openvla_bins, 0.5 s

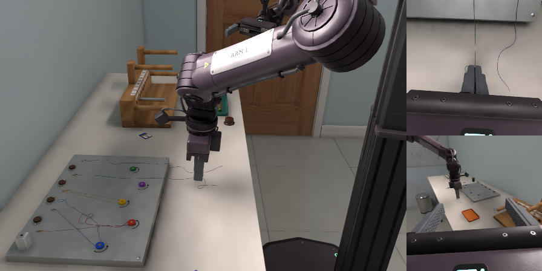R 132 -312 1184, -52 46 -72, -85 -33 40, 110. L -11 91 880, -5 86 51, 11 -50 86, 1. Base. Camera 1327, 0 -88 -48

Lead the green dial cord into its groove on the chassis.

128 128 128 128 128 128 255 134 119 143 134 61 95 11 128 128 128
